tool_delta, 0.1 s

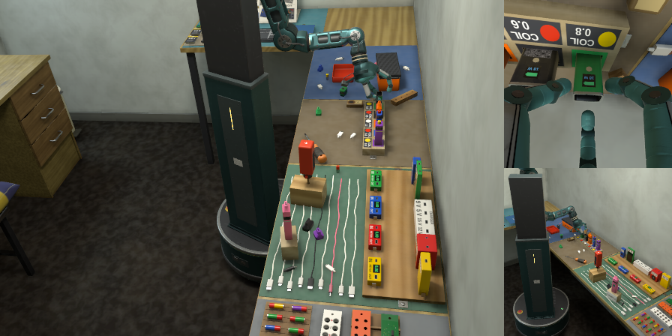R 394 1060 1783, 54 84 -5, 49 -26 83, 48, tips 0 -32 152, 28 16 152, -27 16 152. Base. Camera 1148, -6 61 79, 99 10 0

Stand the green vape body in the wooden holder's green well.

R499501495500500500501t500499500i501500500m500501500 B500500500
